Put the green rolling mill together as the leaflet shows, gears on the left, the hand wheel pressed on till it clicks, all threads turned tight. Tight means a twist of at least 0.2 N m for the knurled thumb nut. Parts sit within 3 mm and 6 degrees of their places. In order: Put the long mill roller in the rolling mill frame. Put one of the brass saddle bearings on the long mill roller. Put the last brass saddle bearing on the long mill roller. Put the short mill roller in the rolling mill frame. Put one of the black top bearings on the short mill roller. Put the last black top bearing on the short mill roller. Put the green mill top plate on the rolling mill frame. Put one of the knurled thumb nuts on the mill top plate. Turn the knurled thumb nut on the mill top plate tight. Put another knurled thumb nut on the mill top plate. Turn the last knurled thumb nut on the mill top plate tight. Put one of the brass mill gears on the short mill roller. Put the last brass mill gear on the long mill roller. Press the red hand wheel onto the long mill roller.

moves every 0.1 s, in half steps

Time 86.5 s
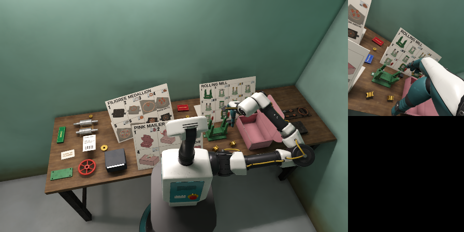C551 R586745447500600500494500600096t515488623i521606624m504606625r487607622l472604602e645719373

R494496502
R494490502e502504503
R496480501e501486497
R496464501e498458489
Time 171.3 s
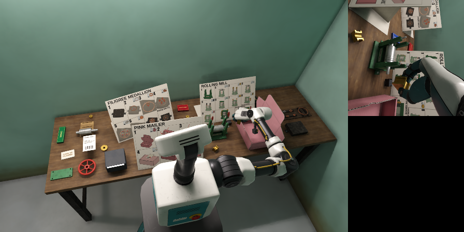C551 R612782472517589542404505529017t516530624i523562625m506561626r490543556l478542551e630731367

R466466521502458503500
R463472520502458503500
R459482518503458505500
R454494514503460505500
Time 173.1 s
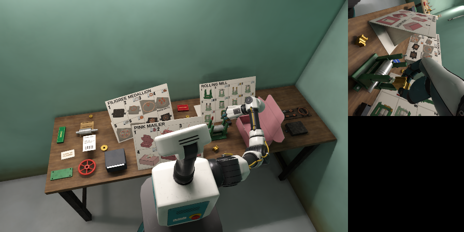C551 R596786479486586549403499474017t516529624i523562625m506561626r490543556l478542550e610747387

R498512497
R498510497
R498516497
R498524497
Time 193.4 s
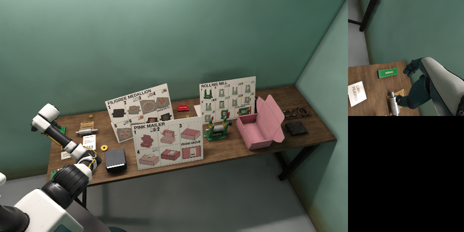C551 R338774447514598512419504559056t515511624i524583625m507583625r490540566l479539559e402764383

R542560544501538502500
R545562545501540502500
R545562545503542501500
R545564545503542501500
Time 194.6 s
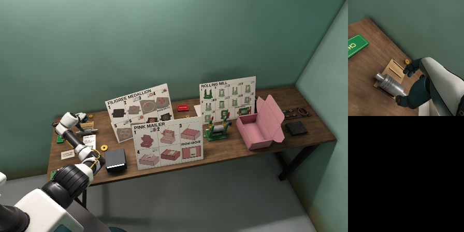C551 R361808472516599503479500598056t515511624i524583625m507583625r490540566l479539559e407765382

hold
hold
hold
R501522497
R502548499502502499500
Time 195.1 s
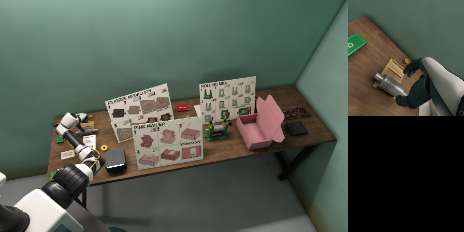C551 R361809472516599503480500598056t515511624i524583625m507583625r490540566l479539559e406765381

R501564497
R499558498
R498548497
R501536497
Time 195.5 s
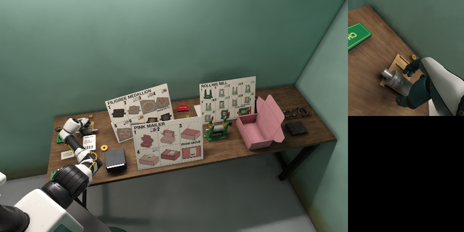C551 R361822472517599503481500598056t515511624i524583625m507583625r490540566l479539559e403766379

R501518497
R501506497
hold
hold
Rt500505500i500495500m500495500
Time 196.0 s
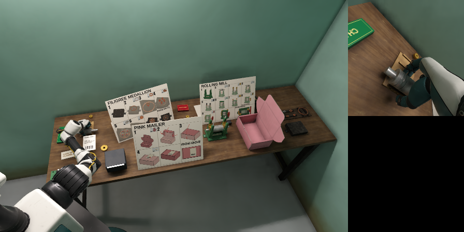C551 R361825472516599504481499598056t515511624i524583625m507583625r490540566l479539559e401766379

hold
Rt500505500i500495500m500495500
Rt500504500i500495500m500495500
Rt500504500i500495500m500495500
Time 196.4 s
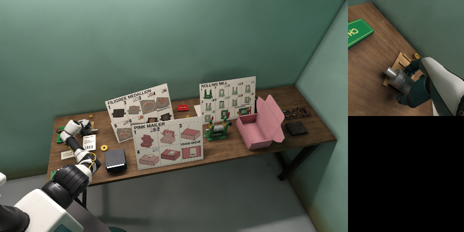C551 R361825472516599504481499598045t515517624i524577625m507577625r490540566l479539559e401766379

Rt500504500m500495500
Rt500504500i500496500m500495500
Rt500504500i500496500m499500500
Rt500499500
Rt501512498i499496499m500493498r500500499l500500499
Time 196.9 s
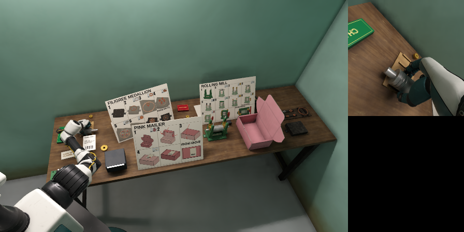C551 R361825472516599504481499598039t515519624i524572625m506574626r490540566l479539559e401766379

Rt502526493i498489498m500486496r500500497l500500497
Rt504537487i498484495m500481493l501500497
R501490497i498483495r500500497
R501460497t504535487i498482495m499480493r500500497l501501498
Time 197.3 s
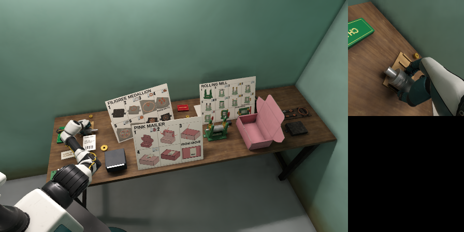C551 R361825472517599503481500598034t515523624i523571625m507572625r490540563l479539556e402767379

R502426499500498500500l501501498
R504398502500490500500m499481493r500500497l500500498
R508392502498480501500t502536487r500500497l500500498
R513414501497470502500
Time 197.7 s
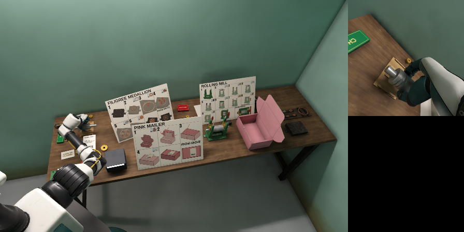C551 R362810472516599504473501596034t517522624i523571625m507571625r490540559l479540554e408766381

R514436503497462502500r500501497l500501498
R514454500496460501500
R513454501496458501500
R513456498497458502500t501535487i499482495r499501499l500501499
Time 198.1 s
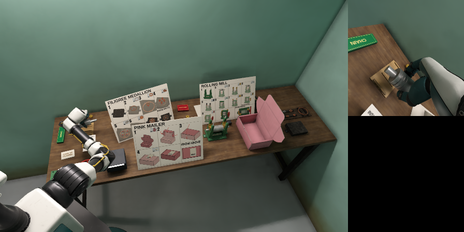C551 R365802473515599504448504586034t517522624i523571625m507571625r490541557l479541552e419762386

R513456498497458502500
R517456496497460502500
R518454498497460502500r500501499
R521456498497460502500
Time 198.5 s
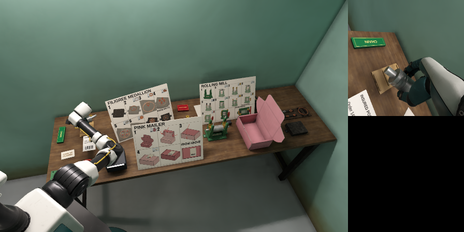C551 R368796473512599506427505568034t516522624i524571625m507572625r490542556l478542551e429755391

R518456498497458502500
R519456497497460502500
R519452497497460502500
R520454494497460502500
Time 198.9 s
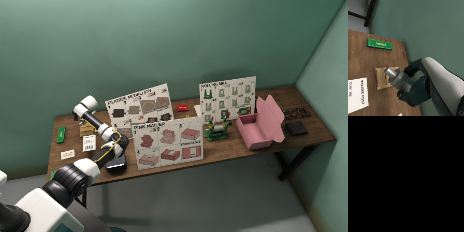C551 R371789473509599507411505546034t515522624i524571625m507572625r490542556l478542551e438745396

R520454494497460502500
R522456493498460504500
R522454493498460504500
R522456490498460504500
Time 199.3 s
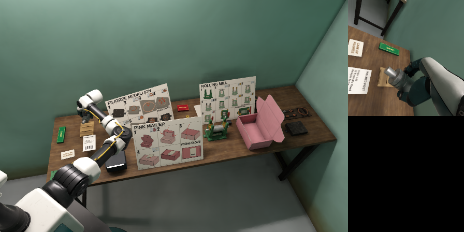C551 R375783472505600507402504520034t515522624i524571625m507572625r490542556l478542551e442735400

R522454490498460504500
R525456488499460506500
R527454487500458507500
R529454485500460507500
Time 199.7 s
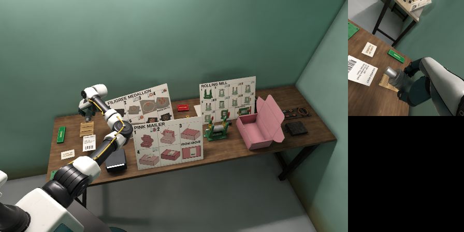C551 R379776471499600508400500493034t515522624i524571625m507572625r490542556l478542551e444728402

R529454485500460507500
R529454483500460507500
R531454481500460507500
R533454480500460507500
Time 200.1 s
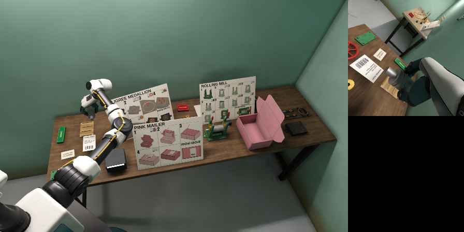C551 R384769469492599507406495467034t515522624i524571625m507572625r490542556l478542551e444723404

R533454480500460507500
R531456479503460508500
R530458477503462508500
R529462478502466506500
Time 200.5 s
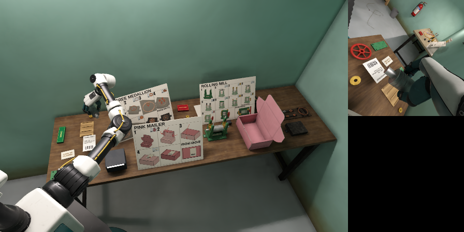C551 R390762466485599506418491443034t515522624i524571625m507572625r490542556l478542551e443721405

R524466482501474504500
R514476485501484502500
hold
hold
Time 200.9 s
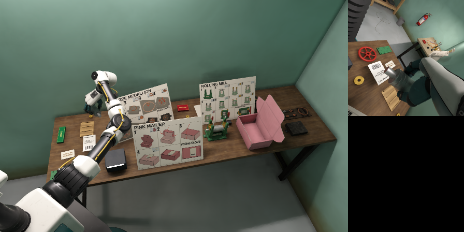C551 R392760465483599504424490436034t515522624i524571625m507572625r490542556l478542551e442720406

R500490493500500500500
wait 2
B498499501
B495497502
B492495503
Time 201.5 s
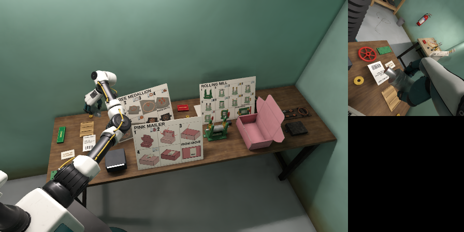C551 R392760465483599504424490435034t515522624i524571625m507572625r490542556l478542551e442720406

B490493504
B488491506
B485489507
B483488507
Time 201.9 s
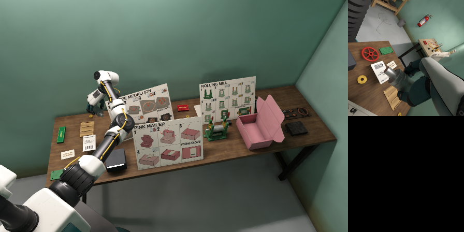C551 R396760465483599504425490434034t515522624i524571625m507572625r490542556l478542551e446720407

B481487508
B479485509
B476483510
B474482511
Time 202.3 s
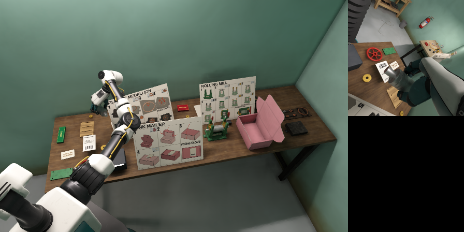C551 R402759466483599503427490432034t515522624i524571625m507572625r490542556l478542551e454720409

Rt503536487i498483496 B472480512
B471479513
B469478514
B468477514
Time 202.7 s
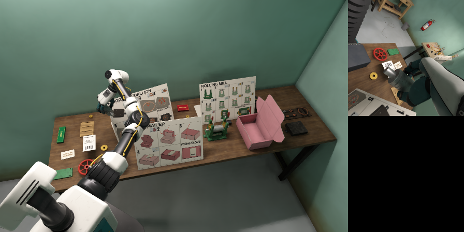C551 R411760467483599503430490430034t515522624i525571625m507572625r490542556l478542551e464720412

R500490493 B466476515
B465475515
B463474516
B464474516
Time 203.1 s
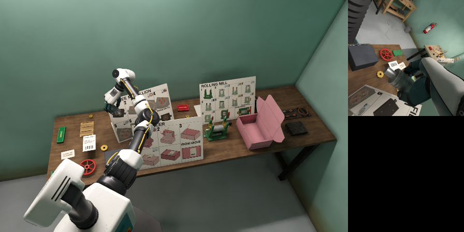C551 R420760469483598502433490427034t515522624i525571625m507572625r490542556l478542551e476720416

B462473517
B462473517
B461472517
B461472517
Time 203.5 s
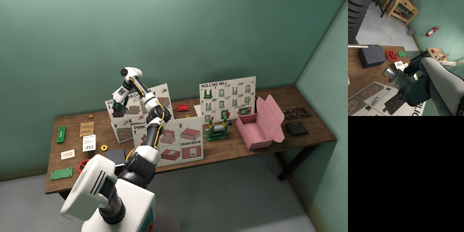C551 R431760471483598501437490423034t515522624i525571625m507572625r490542556l478542551e490720421

B460472517
B460472517
B461472517
B461471517
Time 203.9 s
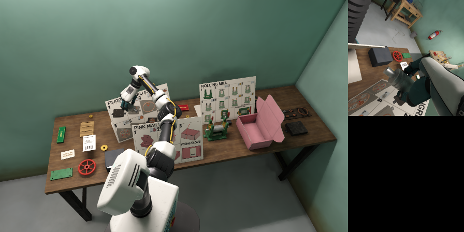C551 R442759474483598500441490420034t515522624i525571625m507572625r490542556l478542551e503720428

B462473516
B462473516
B464474516
B465474516
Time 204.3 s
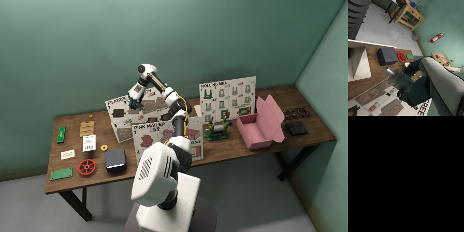C551 R453760478483598499444490418034t515522624i525571625m507572625r490542556l478542551e516720434

B465475516
B467476515
B468477514
B469479513
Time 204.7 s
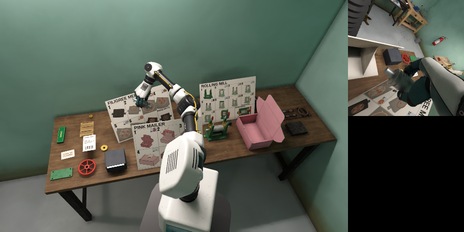C551 R462760481483598499448490415034t515522624i525571625m507572625r490542556l478542551e527720440

B471480512
Rt504536487i497483495m498481493 B473481512
B475482511
B478484510
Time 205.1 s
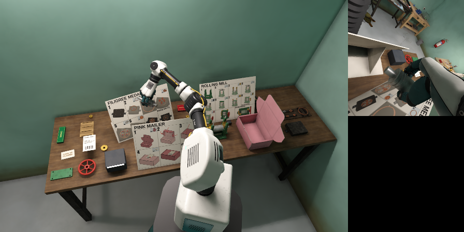C551 R470759484483598498451490413034t516522624i524571625m506571625r490542556l478542551e536720446

B479485509
B481487508
B483489507
B486490506
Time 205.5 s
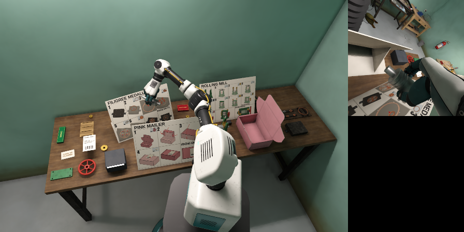C551 R475760487483598498453490412034t517522624i523571625m505571625r490542556l478542551e542720450

B489492505
Rt501536487 B491494504
B494496503
B496497502
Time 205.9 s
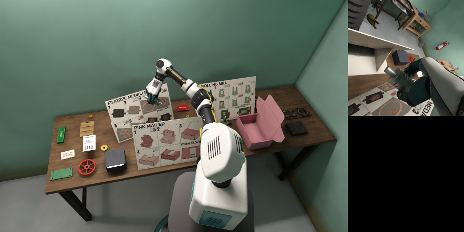C551 R477760488483598497454490412034t517522624i523571625m505571625r490542556l478542551e545720452

hold
B497499501
B493499502
B487497505
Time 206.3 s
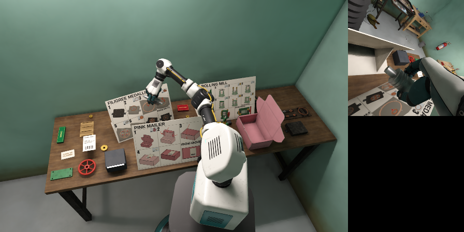C551 R477760488483599497455490411034t516522624i523571625m505571625r490542556l478542551e546720452

B481496507
Rt500536487m500482493 B476495509
B471494510
B466493512
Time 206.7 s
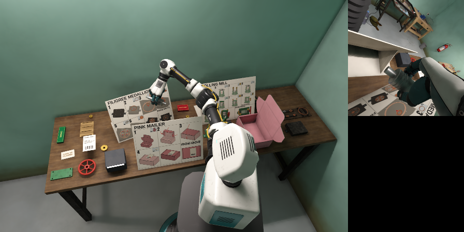C551 R484760486483599497457490410034t515522624i523571625m506571626r490542556l478542551e553720452

B462492514
B459491515
B454490517
B450489518
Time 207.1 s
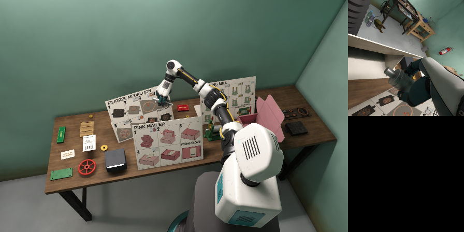C551 R494760484483599496461490409034t515522624i524571625m506571626r490542556l478542551e565720453

B447488519
B445488520
B443487521
B441487522
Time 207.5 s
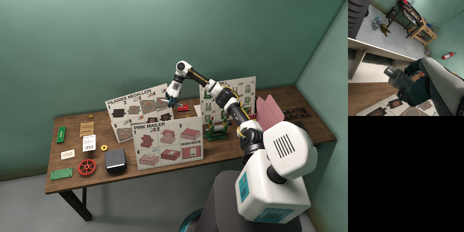C551 R509760482483599495466490406034t515522624i524571625m506571626r490542556l478542551e581720455

B439486522
B437486523
B437486523
B438486523
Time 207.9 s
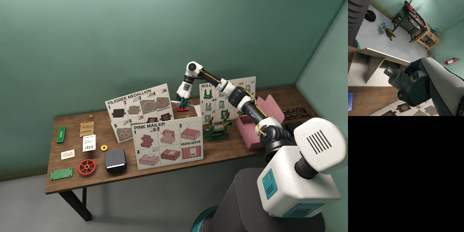C551 R525760481484598494472490404034t515522624i524571625m506571626r490542556l478542551e598720459

B438486523
B439486522
B440486522
B442487522
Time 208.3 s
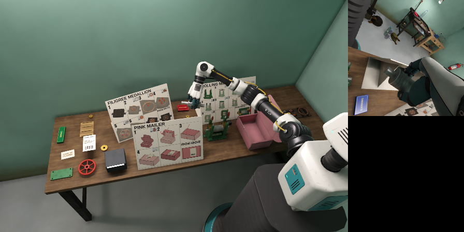C551 R541759481484598493479490403034t515522624i524571625m506571626r490542556l478542551e616720464

B444488521
B447488519
B449489518
B453490517
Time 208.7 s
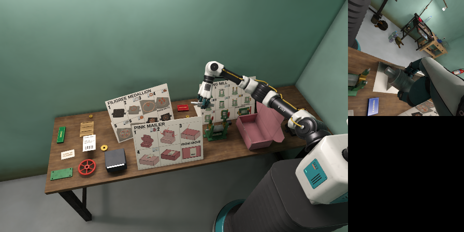C551 R556759482484598492484490402034t515522624i524571625m506571626r490542556l478542551e631720469

B456490516
B461491515
B464492513
B469494511
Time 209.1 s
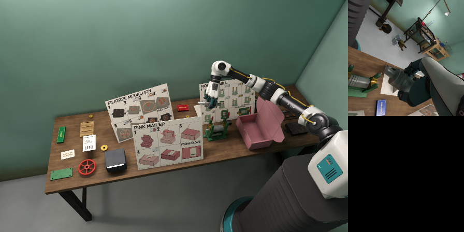C551 R566760483485598491489490401034t515522624i524571625m506571626r490542556l478542551e642720473

B475495509
B480496508
B485497506
B490498504
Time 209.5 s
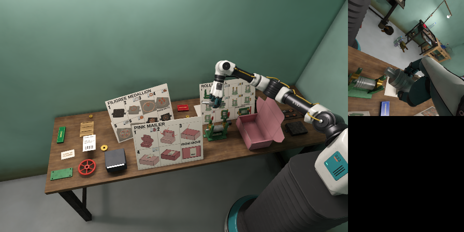C551 R572759484485598491491490401034t515522624i524571625m506571626r490542556l478542551e648720476

B495499502
hold
hold
hold
